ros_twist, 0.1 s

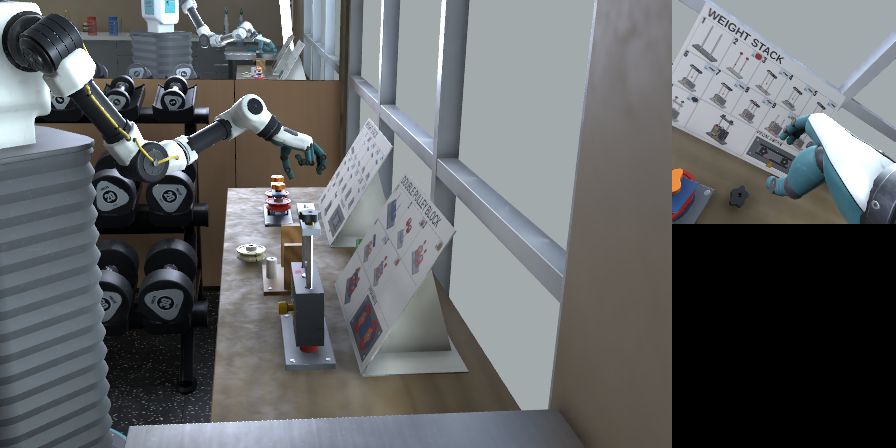R 619 -348 174, 25 -7 -97, 66 -72 22, 60, tips 15 10 124, 23 84 125, 6 84 125, -10 40 66, -22 39 60. Base. Camera -916 -1672 661, 75 59 -30, 63 -78 2

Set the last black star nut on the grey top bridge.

twist: {linear: {x: -0.005, y: 0.087, z: -0.195}, angular: {x: 0.11, y: 0.58, z: 0.33}}
gripper: {position: 0.060}
thumb: {thumb_x: 0.000, thumb_y: 0.000, thumb_z: 0.000}
index: {index_x: 0.000, index_y: 0.000, index_z: 0.000}
middle: {middle_x: 0.000, middle_y: 0.000, middle_z: 0.000}
ring: {ring_x: 0.000, ring_y: 0.000, ring_z: 0.000}
little: {little_x: 0.000, little_y: 0.000, little_z: 0.000}
cmd_vel: {linear: {x: 0.000, y: 0.000}, angular: {z: 0.00}}
